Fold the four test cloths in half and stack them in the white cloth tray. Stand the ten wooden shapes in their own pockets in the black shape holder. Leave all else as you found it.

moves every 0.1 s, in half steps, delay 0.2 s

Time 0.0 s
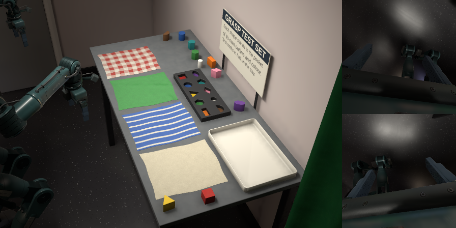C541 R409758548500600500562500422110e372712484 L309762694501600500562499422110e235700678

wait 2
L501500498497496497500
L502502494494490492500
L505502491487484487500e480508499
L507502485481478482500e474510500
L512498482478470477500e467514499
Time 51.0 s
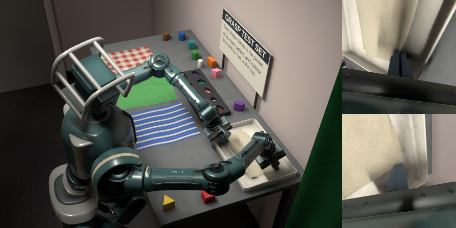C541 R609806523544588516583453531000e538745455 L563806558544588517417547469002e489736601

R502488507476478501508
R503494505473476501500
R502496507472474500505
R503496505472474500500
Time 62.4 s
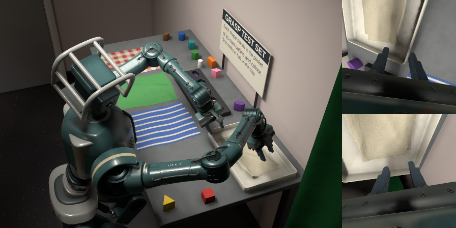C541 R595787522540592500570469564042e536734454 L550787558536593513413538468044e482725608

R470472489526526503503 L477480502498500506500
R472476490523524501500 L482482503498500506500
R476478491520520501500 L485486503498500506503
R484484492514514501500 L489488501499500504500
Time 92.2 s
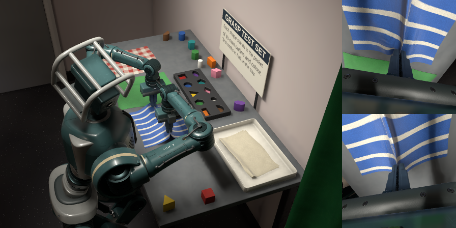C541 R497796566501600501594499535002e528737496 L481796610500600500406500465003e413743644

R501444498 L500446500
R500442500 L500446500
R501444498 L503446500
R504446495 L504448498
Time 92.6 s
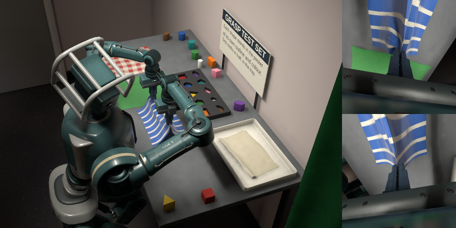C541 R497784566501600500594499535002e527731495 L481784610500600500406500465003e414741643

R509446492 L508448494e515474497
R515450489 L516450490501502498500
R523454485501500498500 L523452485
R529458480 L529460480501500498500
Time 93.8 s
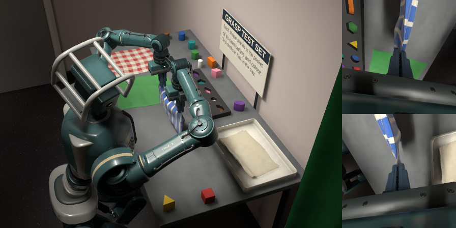C541 R510763557504600501594496534002e528721484 L493762601504600501406504466003e430727640

R500500500
hold
hold
hold
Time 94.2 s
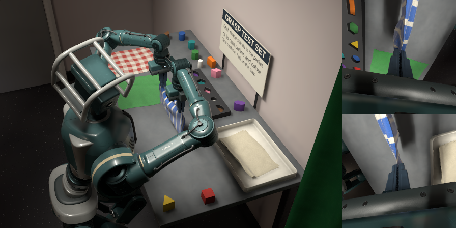C541 R510763557504600501594496534002e528721484 L493762601504600501406505466003e430727640

hold
hold
hold
hold
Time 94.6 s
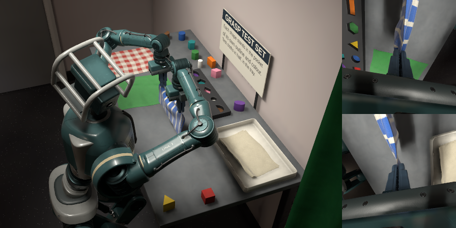C541 R510763557504600501594496534002e528721484 L493763601504600501406505466003e430727640

hold
hold
hold
hold
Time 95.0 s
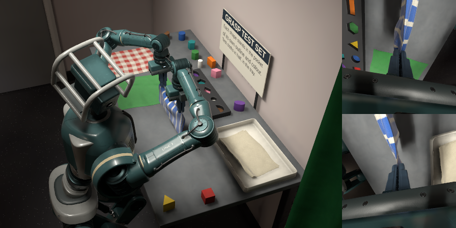C541 R510763557504600501594496534002e528721484 L493763601504600501406505466003e430727640

hold
hold
hold
R507500495501500498500 L505498497501500498500
R515500491501500496500 L515498491
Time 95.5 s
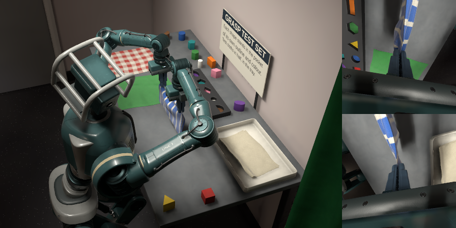C541 R510763557504600501594496534002e528721484 L493763601504600501406505466003e430727640

R527500486502500494500 L527500486501500496500
R537500481501500493500 L535500482502500494500
R547500474502500491500 L546500476505500491500
R557498469503500490500 L555498470503500490500
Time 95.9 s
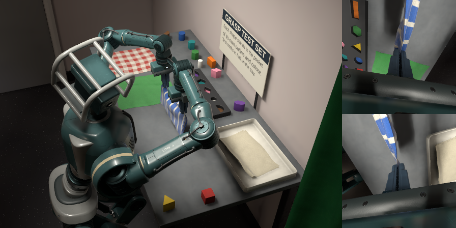C541 R514762555508600503594492534002e530721480 L498762599507600502406507466003e434726639

R567498462505500488500 L568498465503500487500e549476478
R576500459503500487500 L576500461504500485500
R579500454504500485500 L581498458507498485500
R581500455504500485500e507502441 L581498458506498487500
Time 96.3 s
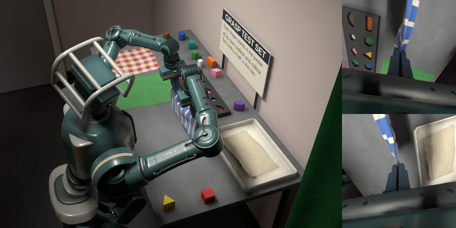C541 R528762548515599506593484534002e532723471 L511762592515599505407516466003e445721635

R581498455506500484500 L584498458504500485500
R581498455506500484500 L583498459506500484500
R581498455504500485500 L581498458506500484500
R584498455504500485500 L582498457506500484500e555486452
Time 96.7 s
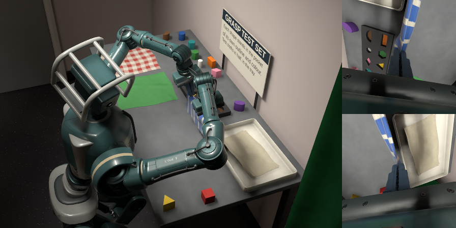C541 R545762539525596510590473534002e534724459 L528762583525596509410526467003e458718627

R582498457504500483500 L583498462506500484500
R581500461504500483500 L582498466506500484500
R582500466506502484500 L583500472506500484500
R581502474504502485500e498506475 L582502476507498485500
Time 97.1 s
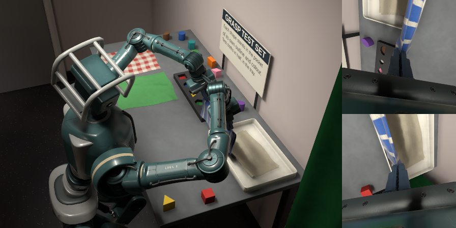C541 R562761531536593513586462533002e534727449 L545761574535593512413537468003e469717617

R582502479506502484500 L580502485507498485500
R580500485504500483500 L579502492506500484500
R577502491506500484500 L577502498506500484500
R573502496504500485500 L574504501507500485500e528508463
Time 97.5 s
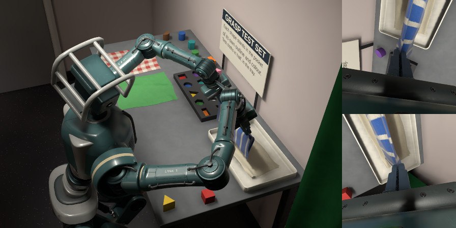C541 R578761527545588517582452531002e534729445 L562761570545588516417547469003e478719608

R571504502504502485500 L572504507507500485500e526508465
R570504506504502483500 L571504512507498485500e524512468
R568504509506502484500 L565504515504498485500
R565504509504500485500 L564504517506500487500
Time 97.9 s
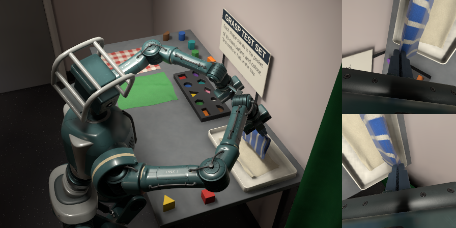C541 R593762528553582520577443529002e535731447 L577762570553582519423557471003e484721600

R564504511504500485500 L564504519506500487500
R565506512504502485500 L563506521506498487500
R565504512504502485500 L562506520507498485500
R564504511504502485500 L562506520507498485500
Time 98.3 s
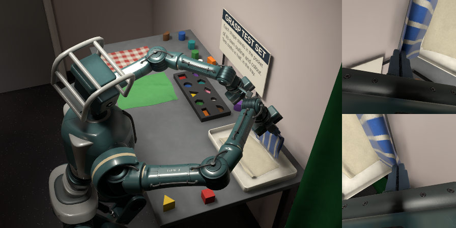C541 R606763530561576523571435527002e536734452 L590763573561577521428564473003e489726594

R555512509505502488500 L553512518506498489500
R542520506502502491500 L541520516505498491500
R522528502 L521528512
R503530500e501506498 L502532507501500498500
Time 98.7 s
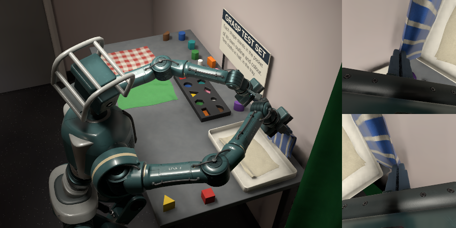C541 R617765533566571525566429525002e537738457 L601765574566571524434571475003e494732586

R489530494499500502500 L487528503500500503500e497500513
R482526493500500503500 L480526502499498504500
R476522491499502504500 L474520500499498504500
R472520490498502506500 L471518497499498504500
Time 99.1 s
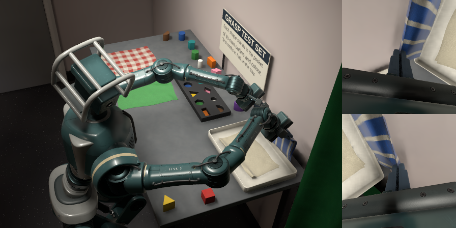C541 R616771532566571525566429526002e537739455 L600771574566571523433570475003e493733588

R470516489498502506500 L468516497501498506500
R470516489498500506500 L470514496499498507500
R468516489498500506500 L468514495
R468516489499502507500 L467516496498498506500
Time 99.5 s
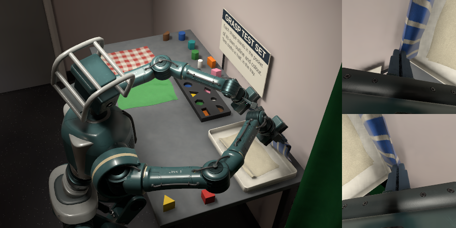C541 R610775530564573524568432526002e537740451 L594775572564574523431568475003e492732592

R468516489499502507500 L467516496499500507500
R468516489498500506500 L468516495499500507500
R468516489498500506500 L467516493499498507500
R468518489498502506500 L465516495499498507500e491490514
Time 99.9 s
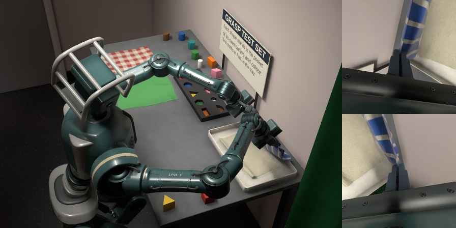C541 R604778527561576523571435527002e537741446 L588778570561576522428565474003e490731596

R468518489496502507500 L465516495498498506500e491488514
R466518490496500507500 L467516493498500506500
R468518489499500507500 L467518493499500507500
R468518489499500507500 L468518495499498507500
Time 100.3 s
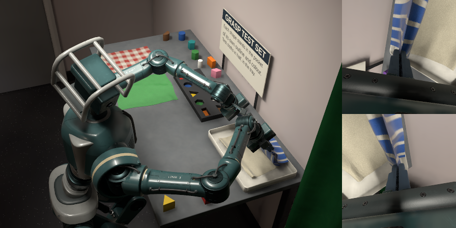C541 R597781525558579521573438528002e536741443 L581782567558579520426562473003e488730599

R469518490496502507500 L467518493498498509500
R466520490496502507500e498496493 L467518493
R466522490496500507500 L468520495498500506500
R469520490499500507500 L469522493498500509500
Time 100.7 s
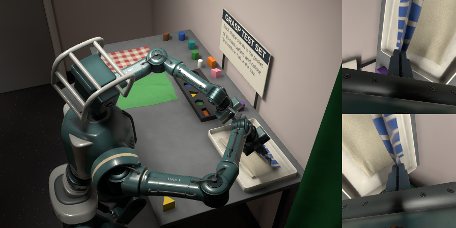C541 R591785523554582520576442529002e535742440 L575785565554582520423558472003e487730601

R474522491499502507500 L472524493498498509500
R474524491496502507500 L474524494499498507500
R475528492496500507500 L475526495498500506500
R478528492498500506500 L478526495498500506500
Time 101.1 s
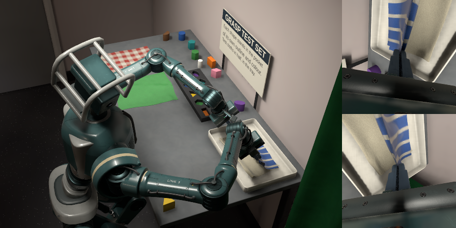C541 R586790521551584519579446529002e535743437 L569790563550584519421554470003e487731603

R479528493498500506500 L481528495498500506500
R481528492498500506500 L481528495499500507500e501500498
R482528493498500506500 L483530496e503506500
R487530494 L487528494499500504500e503508500
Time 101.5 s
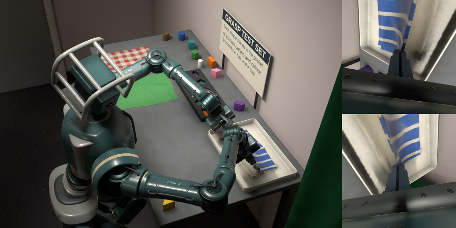C541 R581796519547586518581450531002e535745436 L565796562547587517419550470003e486732604

R488528495497502503500 L487528497
R490528497 L490526497
R491524498499500502500 L491524498500498503500
R494520498 L493520499
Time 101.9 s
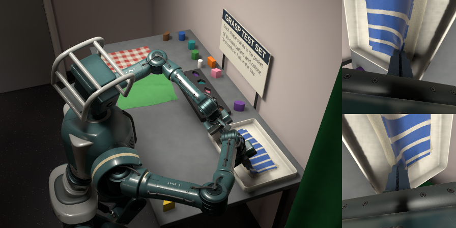C541 R579801518545588517582452531002e535747436 L563801561545588516418548470003e487734604

R498510499 L497510500
L499504502
hold
R500500500499500502500
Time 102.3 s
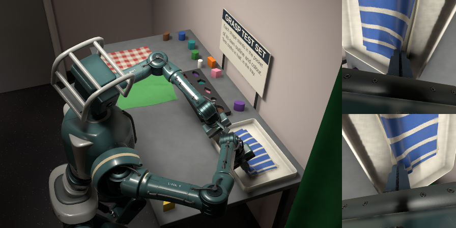C541 R578804518545588517582452531002e535748435 L562804561544588516418547469003e487736604

hold
hold
hold
R500500497500502500510 L500498500500500500506
R500498497500502500514 L500498500499500502513
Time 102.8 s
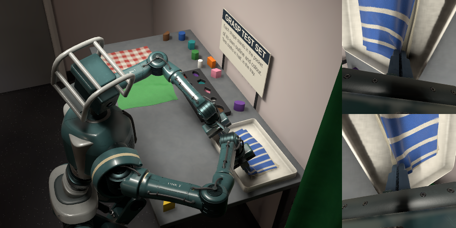C541 R578804518544588516582453531002e535748436 L562804561544588516418547469003e487736604

L498496499
R499496502502500501508 L498496499500502500508
R497496500
L500496500
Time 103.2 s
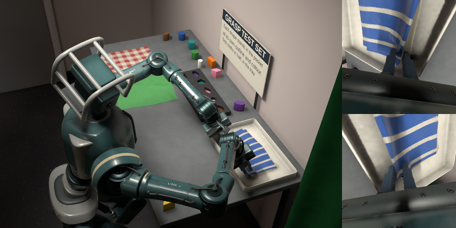C541 R578804518544588516583453531024e535748435 L562804561544588516417547469024e487735604

hold
hold
hold
hold
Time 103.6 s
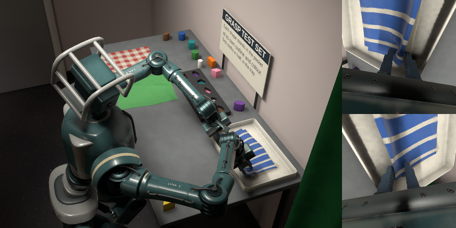C541 R578803518544588517583453530024e534748435 L562803561544588516417547470024e487735604

R496492499 L497492497
R493482499500500500503 L493484496502500501503
R491474498 L491476495
R490474497499502502503 L491476495
R487472497 L490472497499500502500
R483468499499500502505 L484468497499500502506
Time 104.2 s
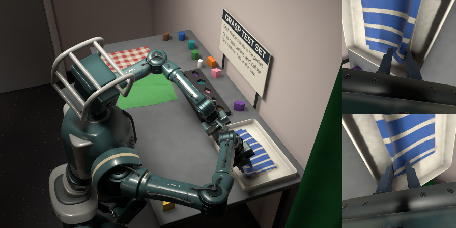C541 R576799517544588516583453530028e534746434 L560800560544588516417547470027e486733605

R472460503498498506500 L472462500498500506500
R458454504497500510506e499470507 L458456504497498510507
R446450510496500515500e500466510 L447450508494500516500
R439450512493500518505e502470517 L437450510493500518504
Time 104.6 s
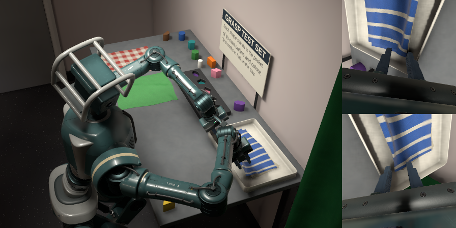C541 R572792517541590515584456531037e534742434 L556793560541590515416544469037e483729607

R432456519495498519500e502472523 L431456518493500518500
R427462526495500519503 L426462524493500518503e457472537
R422470532494500516500 L424472533494500516500e452480543
R419478539494500516500 L419478539494500516500
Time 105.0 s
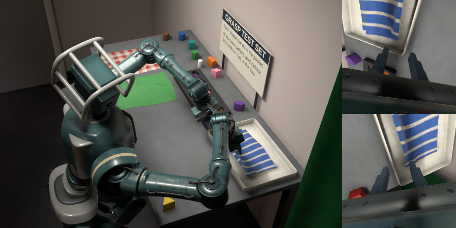C541 R558783519531594511589467533047e534736438 L542783563530595511411532467047e476723614

R418484543496500515500 L416486545496500515500
R418488546496500515504 L416490545496500515504
R417490548494500513500 L416492545496500515500
R417490548494500513500 L415492547496500515500
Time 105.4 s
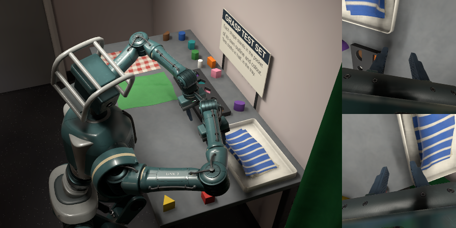C541 R542779527521598507592478533050e535732449 L525779571521598508408522466051e464722625

R418490546496500515500 L414492548496500515500e427506541
R417488548496500515503e495484563 L415490547496500515504e424506539
R418490546497500513500e492484566 L418490546496500515500
R421490546495498512500e491486565 L418490546496500515500
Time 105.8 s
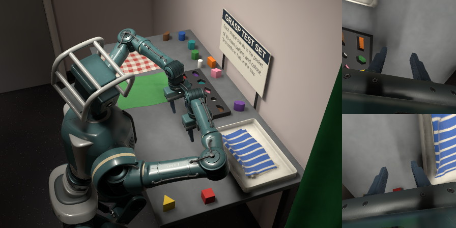C541 R524777536511599504593488534054e535729462 L508777580511599504407512466055e449724634

R431492539495498512500 L427492541497498513500
R442492533497500510500 L442494533497498510500
R458494523499500507500 L458496523498500509500
R472496516501500506503 L472498516
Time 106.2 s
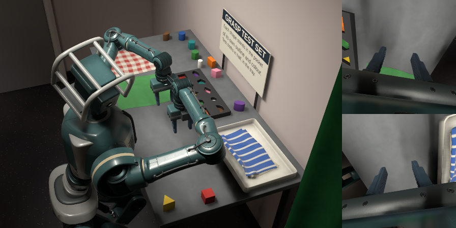C541 R509775545503600500594497535054e533727474 L492775589503600501406503465055e435728640

R485498509500500503500 L485498509
hold
hold
hold
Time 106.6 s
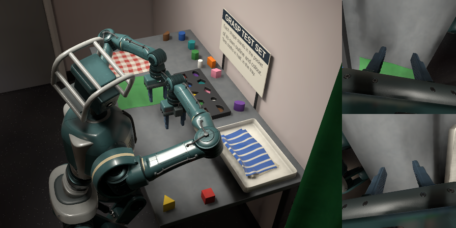C541 R503774547500600499594500534057e533727478 L487774592500600500406500466055e431729641

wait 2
B500501500
B500503500
B500507500
B500511500
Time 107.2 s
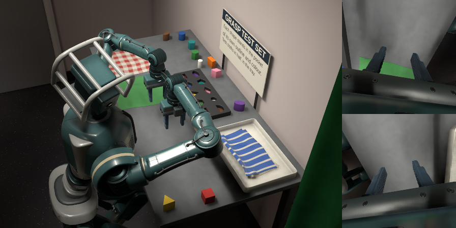C541 R503774548500600500594500534057e532727478 L487774592499600501406500465055e431729641

B500515500
B500518500
B500521500
B500525500
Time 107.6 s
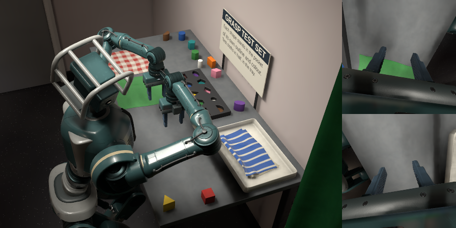C541 R501774552500600500594500535057e530727483 L485774596499600501406500465055e429729646

B500528500
B500530500
B499533500
B499535500
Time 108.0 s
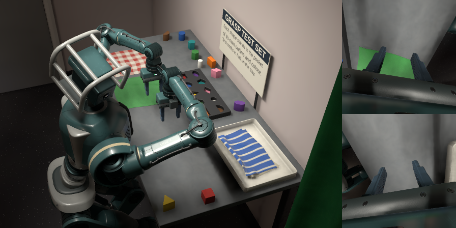C541 R498774562500600500594500534057e527727494 L482774606500600501406500465055e425729657

B500537500
B500538500
B500539500
B500540500
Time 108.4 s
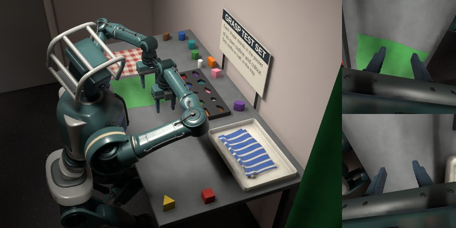C541 R492774576500600500594500534057e521727508 L476774620500600501406500465055e419729671

B500541500
B500541500
B499541500
B499540500
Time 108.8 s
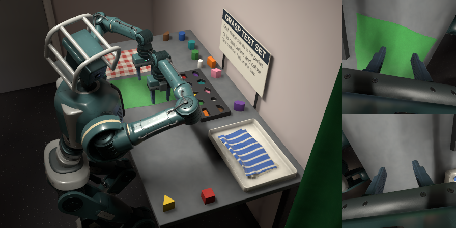C541 R487774592500600500594500534057e515727524 L470774636499600500406500465055e414729687

B500539499
B500537499
B500536500
B500534500
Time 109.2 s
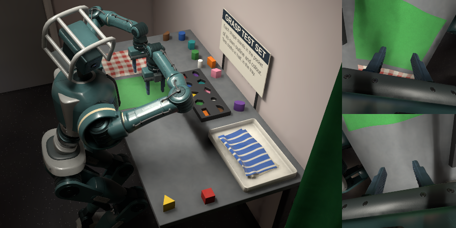C541 R481774607500600500594500534057e509727539 L464774651500600500406500466055e408729702

B500531500
B500529500
B500526500
B500523500
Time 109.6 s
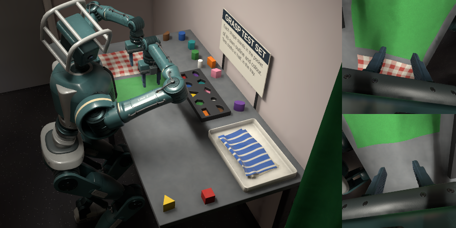C541 R476774620500600499594500534057e505727551 L460774664500600500406500466055e403729714

B500520500
B500516500
B500513500
B499509500
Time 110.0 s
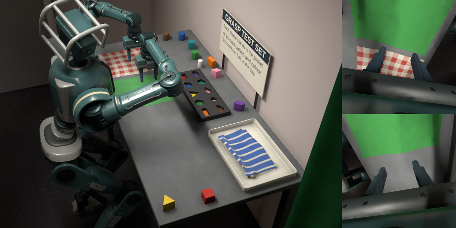C541 R473774628500600500594500534057e502727559 L456774673500600500406500466055e400729722

B499505500
hold
hold
hold
